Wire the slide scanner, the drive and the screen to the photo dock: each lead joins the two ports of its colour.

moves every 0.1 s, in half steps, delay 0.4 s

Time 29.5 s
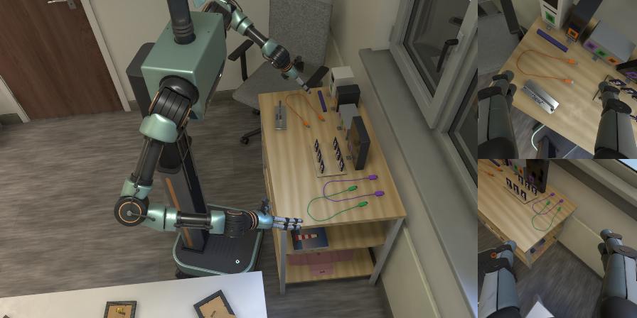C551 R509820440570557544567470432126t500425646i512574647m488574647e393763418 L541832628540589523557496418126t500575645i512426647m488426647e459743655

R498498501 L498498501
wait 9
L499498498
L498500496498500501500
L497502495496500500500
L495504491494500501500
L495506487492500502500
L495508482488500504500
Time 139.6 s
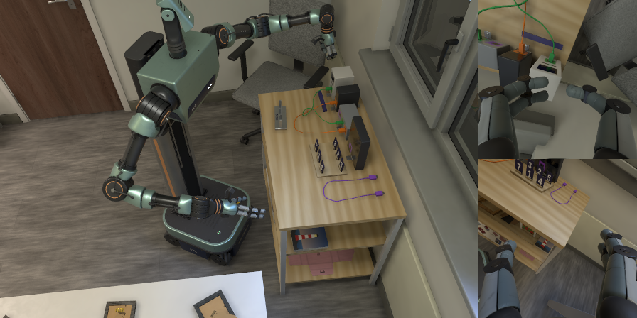C551 R480856474582549529550461423126t500425646i512574647m488574647e356812473 L582830675509600501468502595024t500521630i512480630m488480631e499786680

B529478431
B531477426
B532476423
B532476423
B531476425
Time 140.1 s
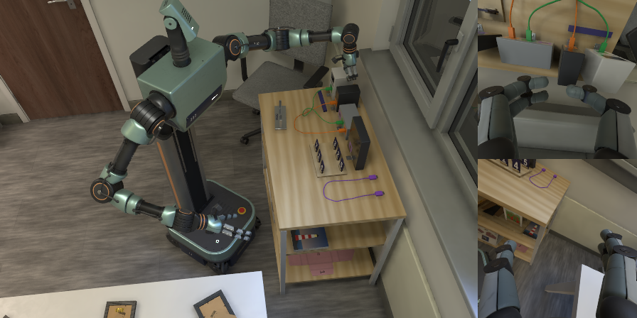C551 R466857449586549513535462415126t500425646i512574647m488574647e344812472 L604831628509600499486502599024t500521630i512480630m488480631e522786649

B529478429
B526480436
B523483444
B520486453
B515489463
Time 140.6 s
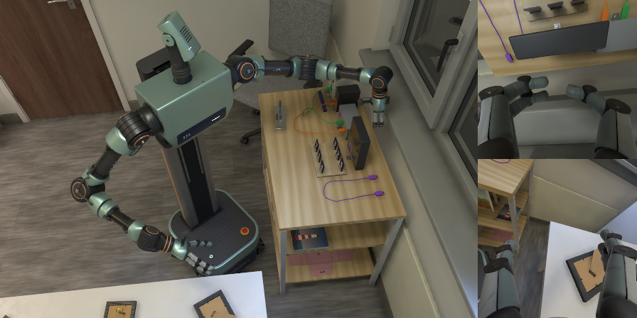C551 R436857418586549488510462408126t500425646i512574647m488574647e325812475 L618831551509600497515502599024t500521630i512480630m488480631e546786594

B510493476
B505496488
hold
hold
hold
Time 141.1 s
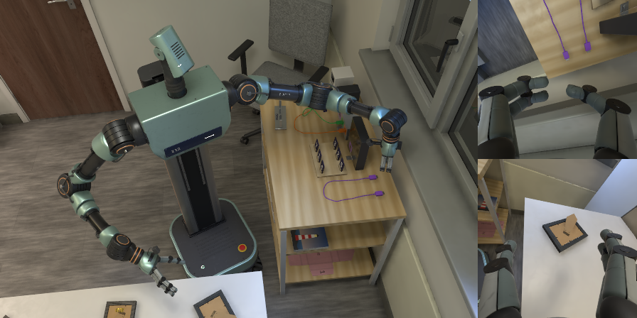C551 R409857402582549472491462408126t500425646i512574647m488574647e312812480 L614830496508600496534501594024t500521630i512480630m488480631e553786553

hold
hold
hold
hold
hold
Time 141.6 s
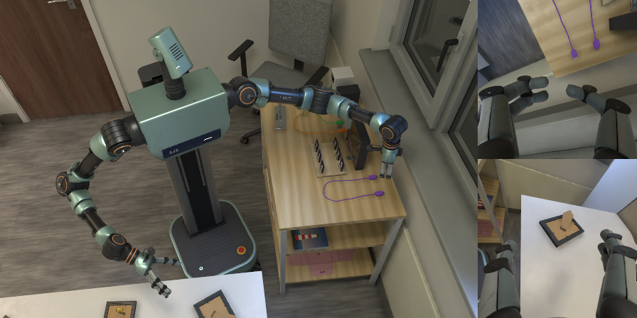C551 R406856401582549470489461408126t500425646i512574647m488574647e310812480 L613830491508600495536502593024t500521630i512480630m488480631e553786549

hold
L498500501t500501500i500499500m500499500
L504508503499498498500t500503500i500497500m500497500
L511518503497494495500
L522536507497490490500i500498500m500498500
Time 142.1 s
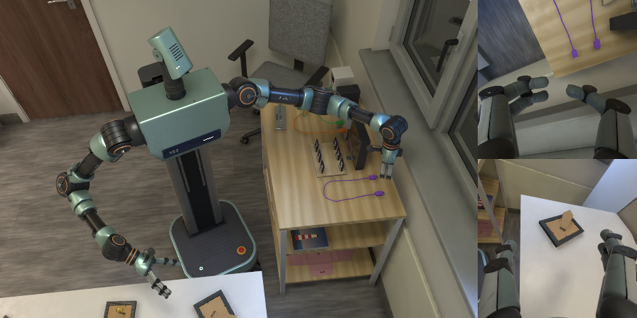C551 R406857401582549470489462408126t500425646i512574647m488574647e311812480 L613830491508600495536502593024t500521630i512480630m488480631e553786548

L528554510496484484500
L532572513493480481500
L532582517492478480500
L522590525493476486500
L510590528495476496500
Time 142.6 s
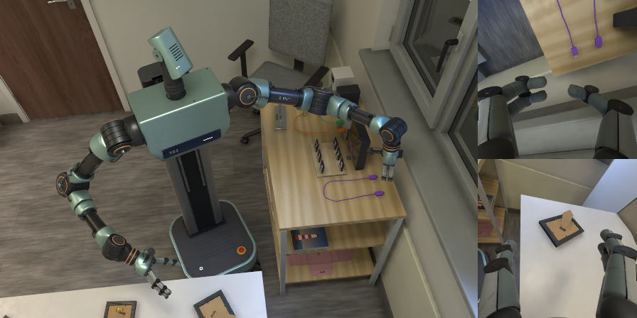C551 R406857401582549470489462408126t500425646i512574647m488574647e311812480 L616835491512599494532502595029t500524630i512477630m488477631e552787549

L496592531500474504500
L484586533502476512500
L475584534504478516500
L473576530506482515500
L475564522506486511500
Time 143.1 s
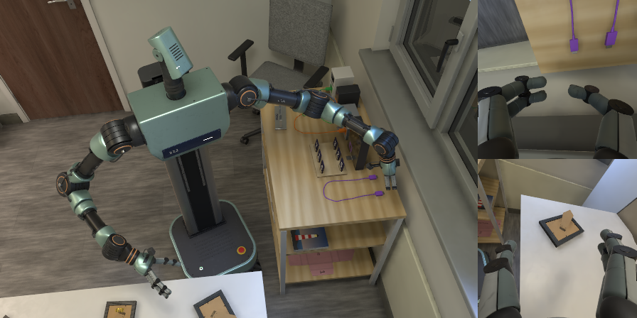C551 R406857401582549470489462408126t500425646i512574647m488574647e311812480 L623858497525596493512504599029t500524630i512477630m488477631e548795552

L482550514503490505500
L490532507
L497518504
L498506501
hold
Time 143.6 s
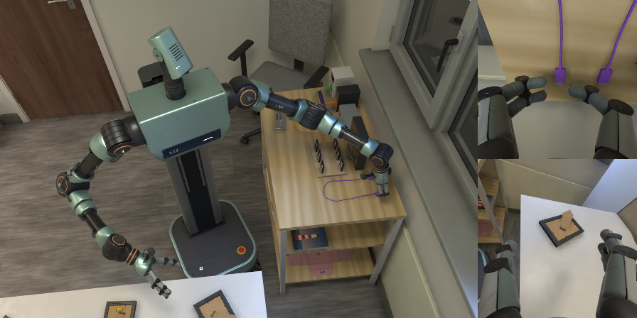C551 R406857401582549470489462408126t500425646i512574647m488574647e311812480 L618881504514599501492500600029t500524630i512477630m488477631e544804545

L498498501
hold
hold
L498506501
L498514501
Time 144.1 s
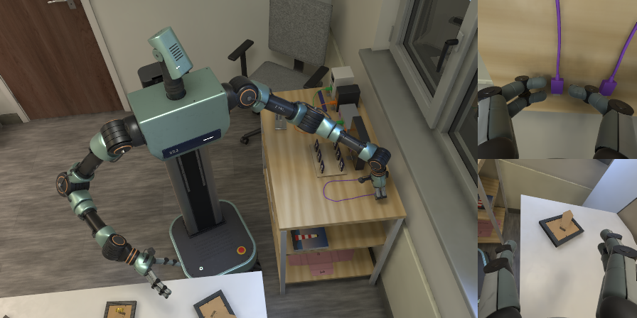C551 R406857401582549470489462408126t500425646i512574647m488574647e311812480 L617886505513599501490500600029t500524630i512477630m488477631e543806543

L499520503500498500500
L501522502
L500518500
L500510500
hold
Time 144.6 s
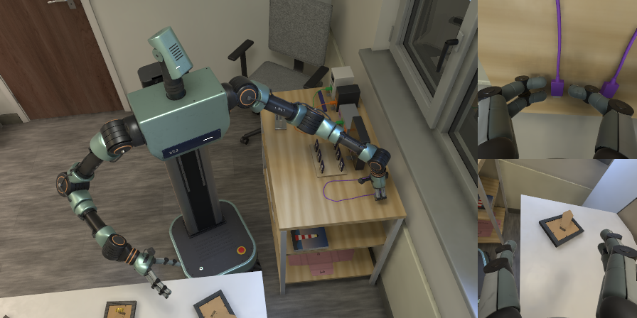C551 R406857401582549470489462408126t500425646i512574647m488574647e311812480 L617888505513599501490500600029t500524630i512477630m488477631e543806542

hold
Lt500495500i500504501m500504500
Lt500494500m500505500
L496500502i500505501m500505500
L496500502t500497500i500505500m500505500
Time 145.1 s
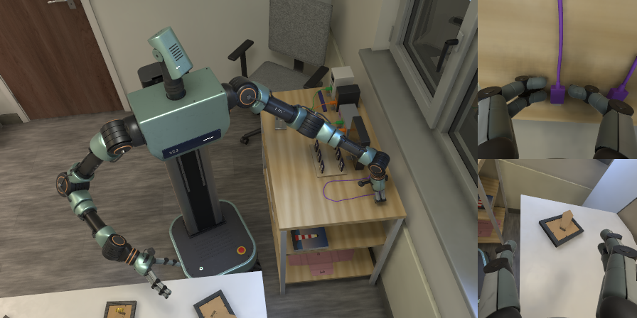C551 R406857401582549470489462408126t500425646i512574647m488574647e311812480 L617892505513599501490500599029t500524630i512478630m488477631e542807537

Lt500498500i500505500m500505500
Lt500503500i500505500m500501500
Li500505501
Li500504501
Li500504501m500499500
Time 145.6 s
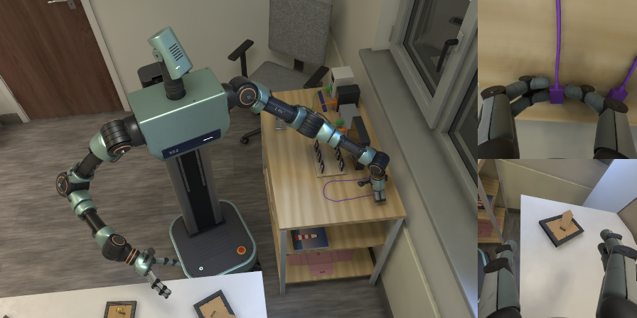C551 R406857401582549470489462408126t500425646i512574647m488574647e311812480 L617892505513599501490500599019t500518630i512482630m488482631e542807538

Li500505501
Li500505500
Li500505500
Lt500494498i500502499m500504498
Lt500486493i500507495m500510495
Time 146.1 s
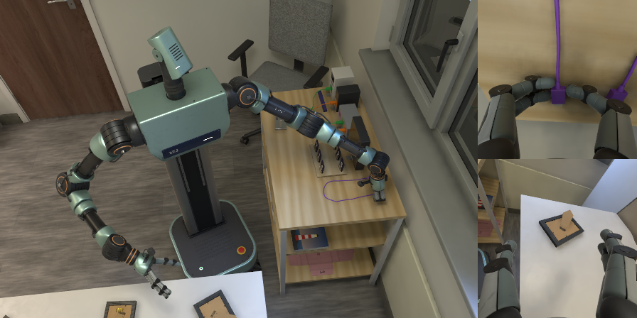C551 R406857401582549470489462408126t500425646i512574647m488574647e311812480 L617892505513599501490500599018t500521630i512489630m488483631e542807538

Lt500479488i500512491m500516491
Lt500479487i500515490m500517491
Lt500483490i500513492m500514493
Lt500485492i500511494m500512495
Lm500513494
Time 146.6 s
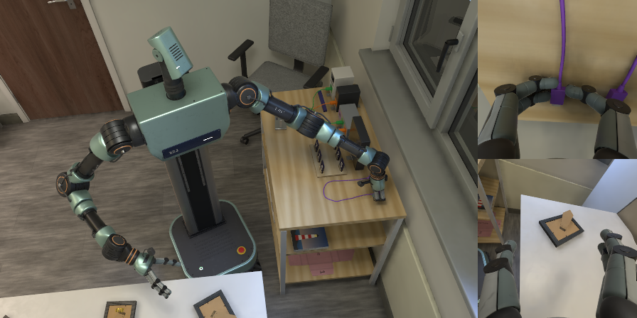C551 R406857401582549470489462408126t500425646i512574647m488574647e311812480 L617892505513599501490500599013t500518629i512493630m488484630e542807538

hold
hold
hold
L498490501
L498480501
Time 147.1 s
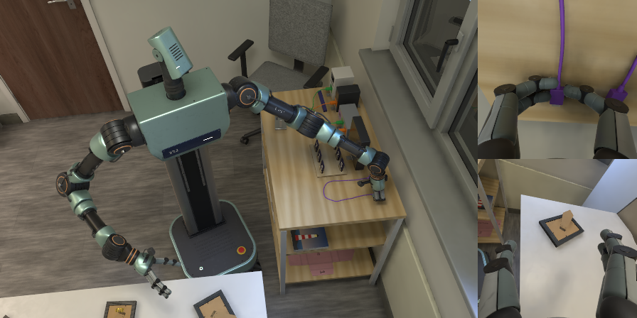C551 R406857401582549470489462408126t500425646i512574647m488574647e311812480 L617892505513599501490500599011t500517629i512493630m488484630e542807538

L492462497
L483448493498502496500
L468436485495506494500
L453432479494508492500t500483490i500514492m500515493
L438436472492510489500t500481488i500515491m500516492
L424446463490512485500t500479486i500517489m500518490
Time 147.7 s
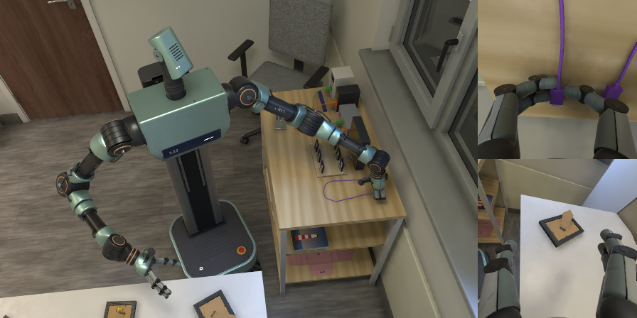C551 R406857401582549470489462408126t500425646i512574647m488574647e311812480 L616888505513599501490500599011t500517629i512493630m488484630e542806542

L410464457491514487500
L402478454492516489500
L399486453493514495500t500481488i500515491m500516492
L400490455496514500500t500484490i500513493m500514493
L402494459496514502500
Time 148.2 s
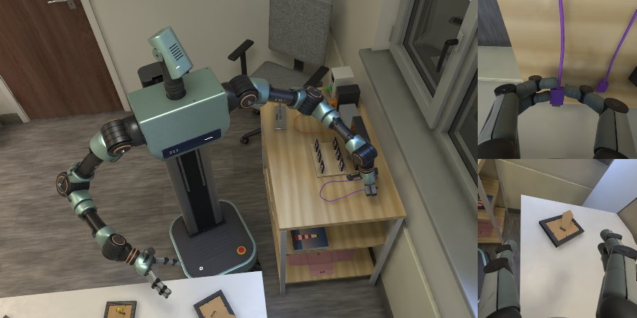C551 R406857401582549470489462408126t500425646i512574647m488574647e311812480 L603872498523597494498506600011t500517629i512493630m488484631e544796563

L396498462497514504500t500484491
L397498466498512505500
L395500467498512505500
L395502471498512505500
L392502475496514505500
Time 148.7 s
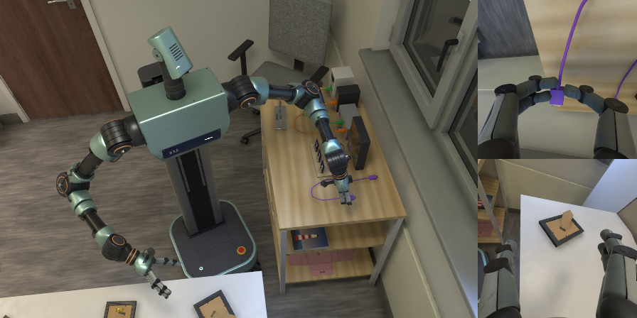C551 R406857401582549470489462408126t500425646i512574647m488574647e311812480 L576869485527595486512511599011t500517630i512493631m488484631e541797569

L392504479493514504500
L390506483493512504500
L394510487490512503500
L393514490489514501500
L401516493488512499500
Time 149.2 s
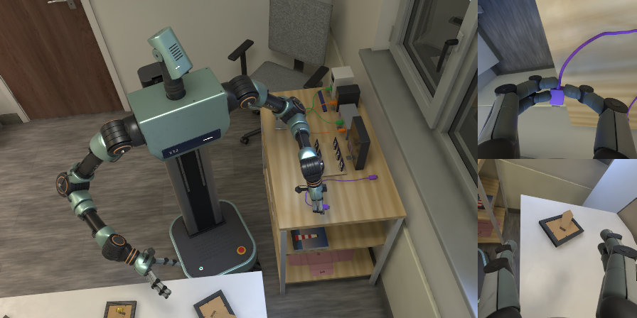C551 R406857401582549470489462408126t500425646i512574647m488574647e311812480 L548869476521596481523514596011t500517630i512493631m488484631e525817566

L411514494490510498500
L436508498493506499500
L459504499496504500500
L482502500
hold
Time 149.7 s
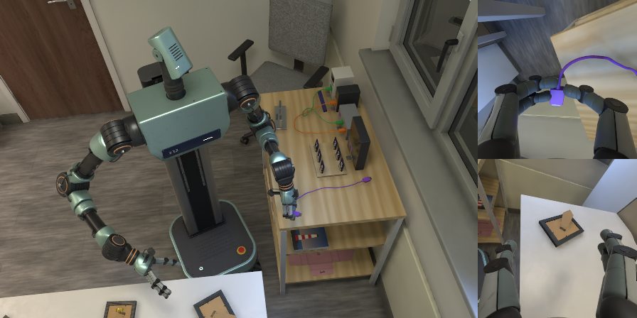C551 R406857401582549470489462408126t500425646i512574647m488574647e311812480 L520873472517594470534523591011t500517630i512493631m488484631e489833564

hold
hold
hold
hold
hold
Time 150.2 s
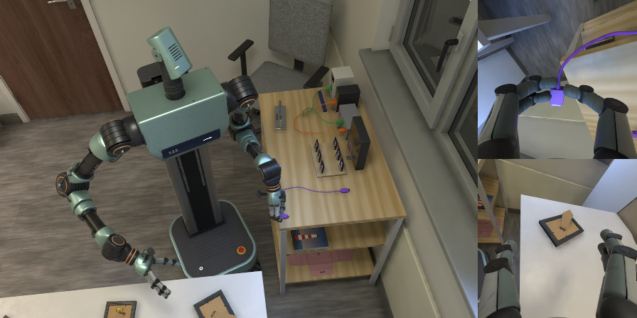C551 R406857401582549470489462408126t500425646i512574647m488574647e311812480 L510874471516593467537526589011t500517630i512493631m488484631e470834563

L504500503
hold
hold
hold
B500500502
B498501509
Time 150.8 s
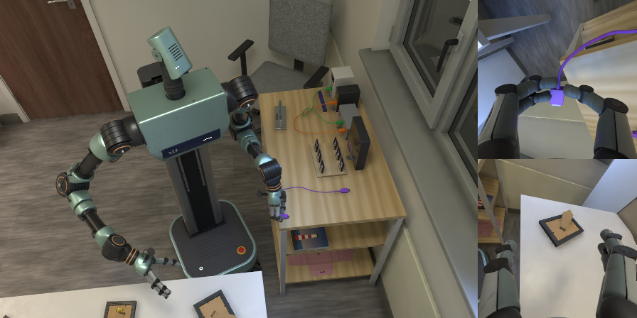C551 R406857401582549470489462408126t500425646i512574647m488574647e311812480 L510874471516593467537526589011t500517630i512493631m488484631e471834563

B496502520
B494502533
L500498504 B493503545
B491504555
B489504563
B488504570
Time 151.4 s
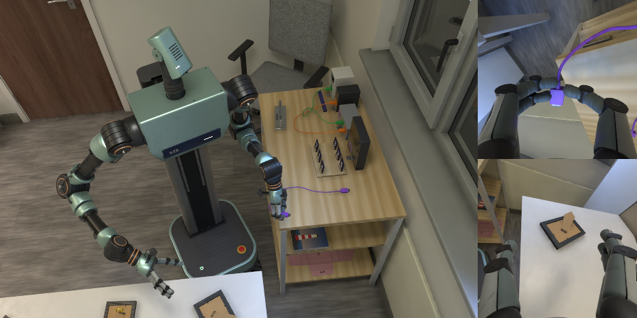C551 R410857401583549472492462408126t500425646i512574647m488574647e312812478 L512874474517593467535525590011t500517630i512493631m488484631e470834566

B487505574
B487505576
B486505577
B487504575
B488504570
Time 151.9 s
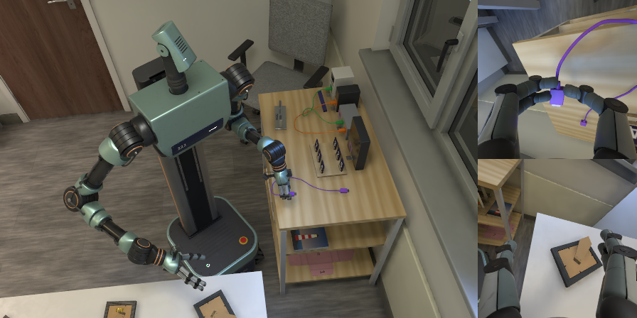C551 R436857408586549490512462408126t500425646i512574647m488574647e325812462 L520874501524593471515526596011t500517630i512493631m488484631e460833581

B489504567
B490504560
B492503549
B493503538
B495502527
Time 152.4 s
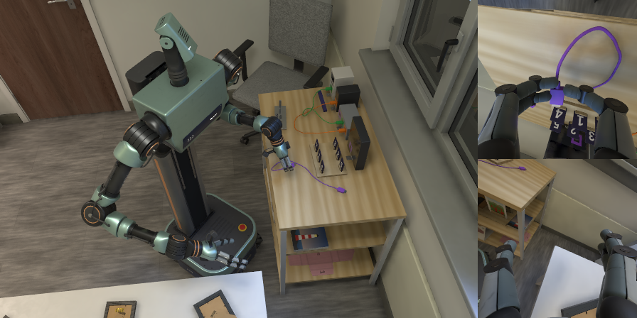C551 R468857426586549515537462415126t500425646i512574647m488574647e345812447 L522874539531593479487526596011t500517630i512493631m488484631e443833599

B497501516
hold
hold
hold
hold
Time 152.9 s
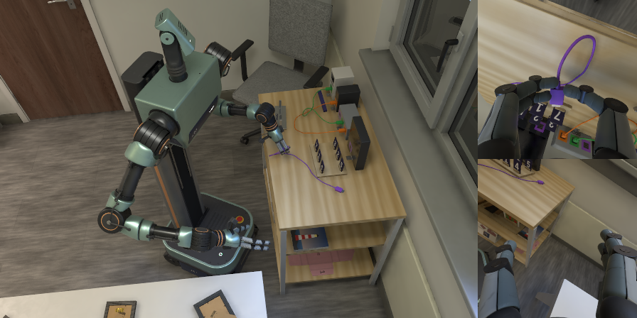C551 R484857441582549529551462423126t500425646i512574647m488574647e360812440 L518874562534593485471526592011t500517630i512493631m488485631e429833607

hold
L503496514501500502500
L508494528502502504500
L514492549505504504500
L521490570508504507500
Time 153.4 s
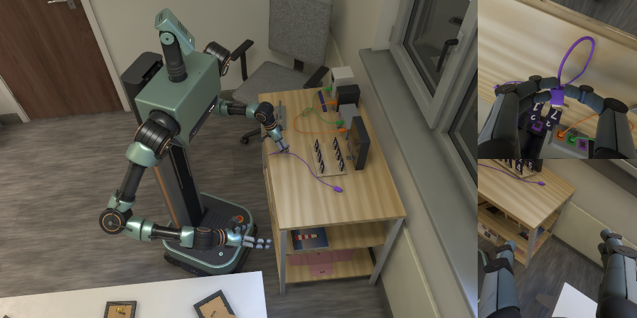C551 R485857441582549530551462423126t500425646i512574647m488574647e361812440 L518874562534593485470526592011t500517630i512493631m488485631e429833607

L526488585513504507500
L528488589514504506500
L535488588516504505500
L547488590517504502500
L562494585515506499500
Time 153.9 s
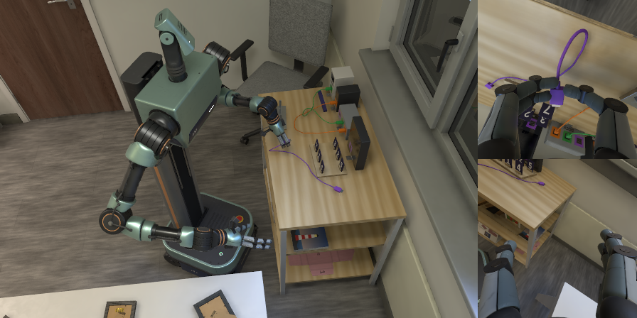C551 R485857441582549530551462423126t500425646i512574647m488574647e361812440 L521873572530595488471521593011t500517630i512493631m488485631e440829627

L574502572512508498500
L586504561508508498500
L592508551504508498500
L597510548502510504500
L601512547500510509500t500482489i500514492m500515493
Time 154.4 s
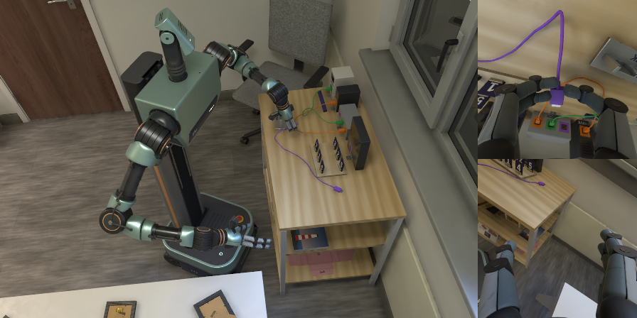C551 R485857442582549530551462423126t500425646i512574647m488574647e361812440 L532871596527596500475507596011t500517630i512493631m488485631e465804656

L603512546498510513500t500483490i500513492
L596514542497510515500t500482488i500515491m500516492
L585516537498508514500t500480486i500516489m500518490
L574520529501506511500t500478485i500517489m500519490
L554522517503504505500
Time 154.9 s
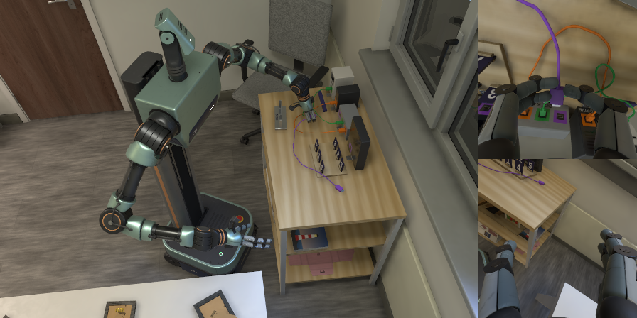C551 R485857442582549530551462423126t500425646i512574647m488574647e361812440 L558873611524597502483503598011t500517630i512493631m488485631e477805651

L537524510
L521520505m500519489
L511512503502500499500
L503506501t500482488i500515491m500516491
Lt500484490i500513493m500514493
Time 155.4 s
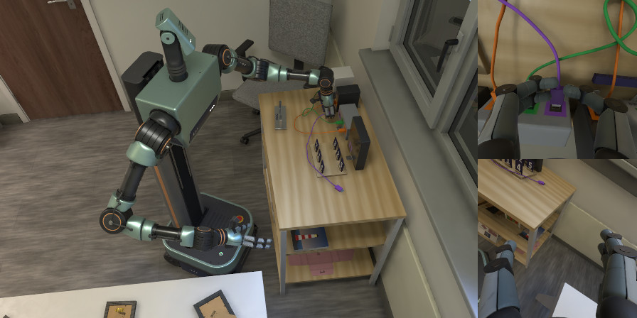C551 R485857442582549530551462423126t500425646i512574647m488574647e361812440 L580879620512599498489503599011t500517630i512493631m488485631e494813632

hold
L498498501
hold
L501496502498502505500
L504492500496504513500
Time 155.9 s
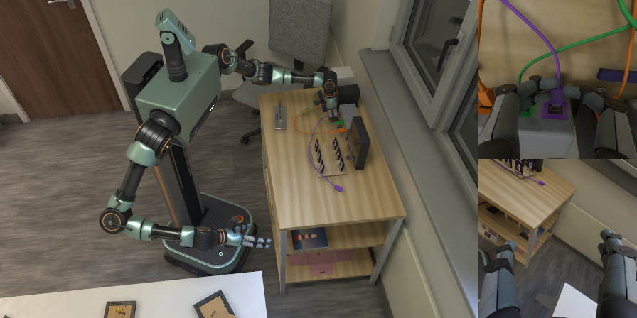C551 R485857442582549530551462423126t500425646i512574647m488574647e361812440 L583882621512599499489503599011t500517630i512493631m488485631e498813627

L508492498498502513500
L508496498
L509498500501500502500
L513496502
L514496502t500482488i500514491m500516492
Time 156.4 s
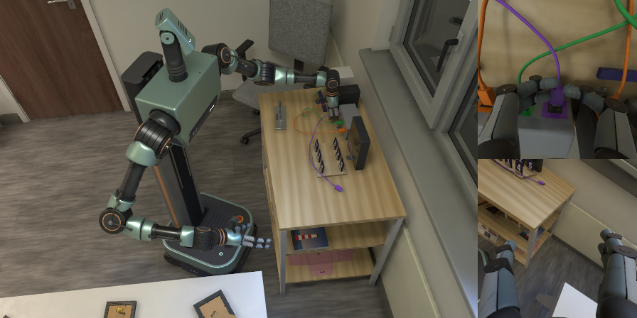C551 R485857442582549530551462423126t500425646i512574647m488574647e361812440 L584882621506600497491504599011t500517630i512493631m488485631e501812625

L517496502t500480487i500516490m500517491
L522496502t500478485i500517488m500519489
L525494500
L523494501
hold
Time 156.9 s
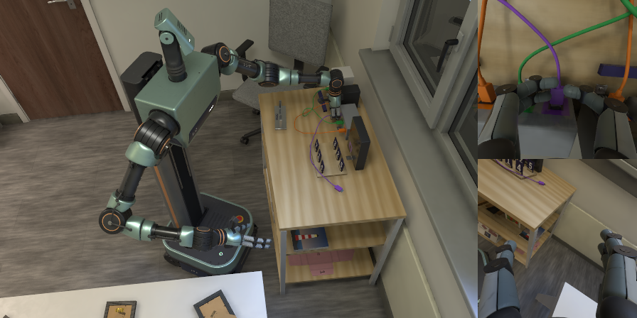C551 R485856442582549530551461423126t500425646i512574647m488574647e361812440 L586882621504600497490503599011t500517630i512494631m488485631e505810621

hold
hold
L510496502
L503496501
L498496501
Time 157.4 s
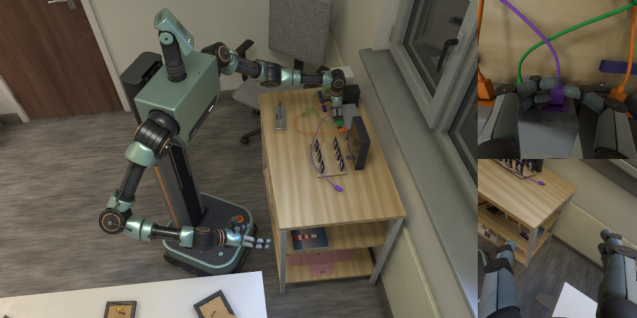C551 R485856442582549530551462423126t500425646i512574647m488574647e361812440 L587882621503600497490503599011t500517630i512494631m488485631e508809619

L494498501
hold
Lt500479486i500516490m500518490
L496496500t500482489i500514492m500515492
Lt500483489i500513492
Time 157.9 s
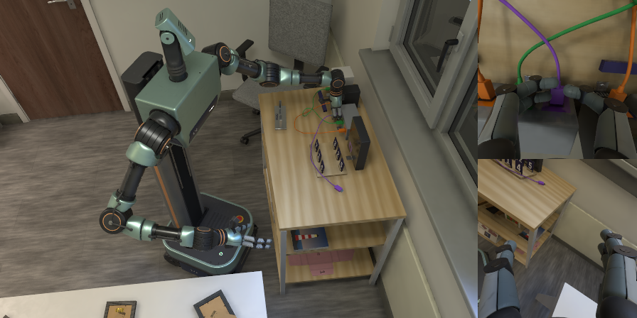C551 R485857442582549530551462423126t500425646i512574647m488574647e361812440 L587882621505600497491503600011t500517630i512494631m488485631e506810620

L496498500
Lt500488492i500507495m500510494
Lt500498498i500494499m500500498
Lt500506500i500485499m500494499
Lt500507500i500484500m500493499
L497496499t500508501m500493500
Lt500503499i500495500m500496500
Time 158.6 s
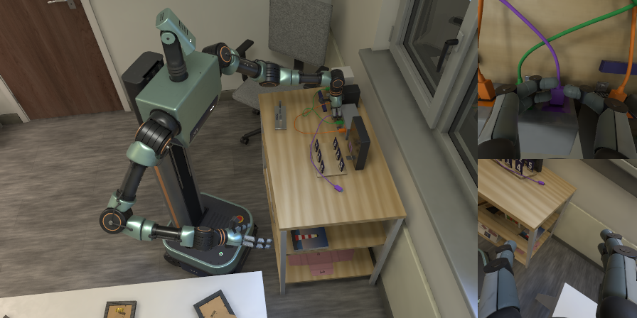C551 R485857442582549530551462423126t500425646i512574647m488574647e361812440 L587882621505600497490503599011t500517630i512493631m488485631e506810621

Li500499500m500499500
Lt500499499
Lm500501500
L498498501
hold
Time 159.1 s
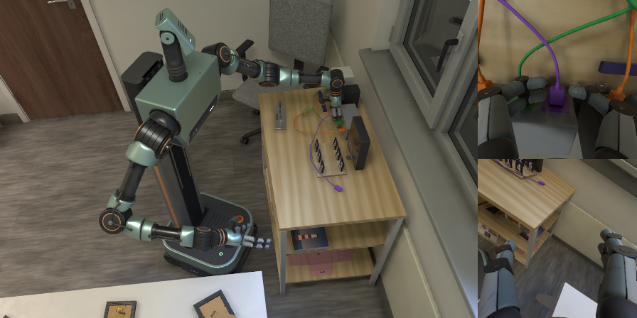C551 R485857442582549530551462423126t500425646i512574647m488574647e361812440 L587882621505600497490503599030t500524629i512478630m488477631e506810621

L500498500
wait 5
L497496499
hold
hold
hold
L494490501
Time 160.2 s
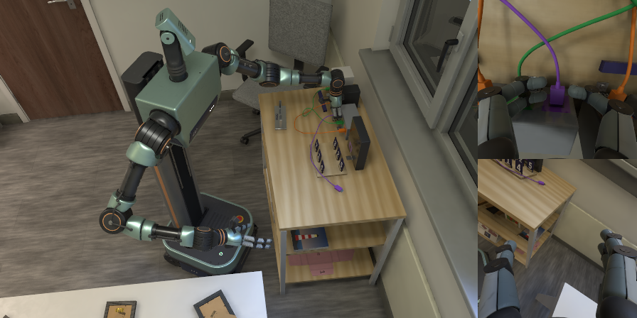C551 R485857442582549530551462423126t500425646i512574647m488574647e361812440 L587882621505600497490503599029t500524629i512478630m488477630e506810621

L492480497500502500500
L489472488499504498500
L486464473500506496500
L483464450502512490500
L482466426503518485500
L482474410505522479500
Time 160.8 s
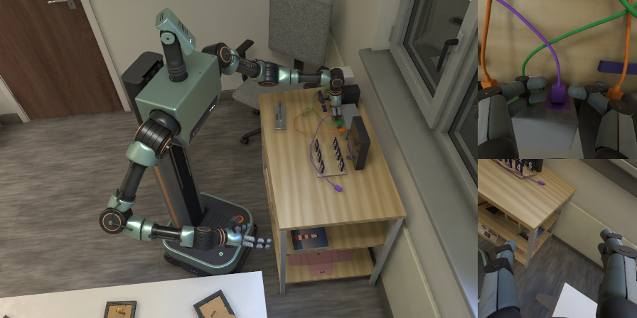C551 R485857442582549530551462423126t500425646i512574647m488574647e361812440 L586879620505600497491503600029t500524629i512478630m488477630e505810622

L483480403506522477500
L486486399503522476500
L487490396503524476500
L487494396501526481500
L486496395501526488500
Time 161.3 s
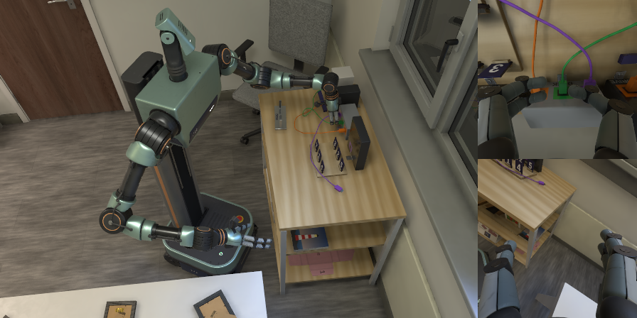C551 R485857442582549530551462423126t500425646i512574647m488574647e361812440 L583871602518598499506500600029t500524629i512478630m488477630e496816624

L487496394499526494500
L488498396499526498500
L488500391502526504500
L489500393504526507500
L489504393504528512500
